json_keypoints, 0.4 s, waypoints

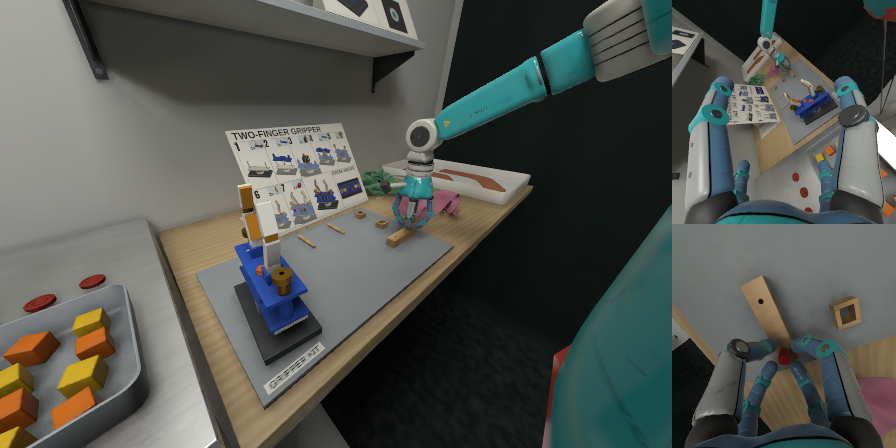R 402 -558 911, -1 1 -100, 37 -93 -1, 25, tips 0 -19 124, 20 0 123, 0 20 123, -19 0 123. L 419 92 1265, 1 -89 -46, -100 -1 0, 126, tips 0 73 123, 73 0 123, 0 -73 123, -73 0 123. Base. Head -42 28. Camera 144 -61 1183, 66 -59 -47, -67 -74 0
{"right": {"points": [402.7, -559.3, 1031.1, 393.6, -536.6, 911.5, 410.5, -578.7, 910.8], "thumb": [0.0, -19.2, 123.5], "index": [19.5, 0.0, 123.3], "middle": [0.0, 19.6, 122.9], "ring": [-19.3, 0.0, 123.2]}, "left": {"points": [417.9, 199.1, 1320.3, 345.5, 92.1, 1265.3, 491.6, 92.9, 1265.4], "thumb": [0.0, 72.7, 123.1], "index": [72.8, 0.0, 123.1], "middle": [0.0, -72.8, 123.1], "ring": [-72.8, 0.0, 123.1]}, "base": [0.0, 0.0, 0.000], "head": [-0.733, 0.487]}

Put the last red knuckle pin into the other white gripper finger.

{"right": {"points": [402.8, -558.6, 1030.8, 396.8, -543.5, 911.0, 407.6, -570.5, 910.6], "thumb": [0.0, -9.0, 123.6], "index": [10.2, 0.0, 123.5], "middle": [0.0, 11.9, 123.0], "ring": [-11.4, 0.0, 123.3]}, "left": {"points": [417.9, 199.2, 1320.3, 345.6, 92.1, 1265.2, 491.7, 93.0, 1265.4]}, "base": [0.1, 0.0, 0.000]}
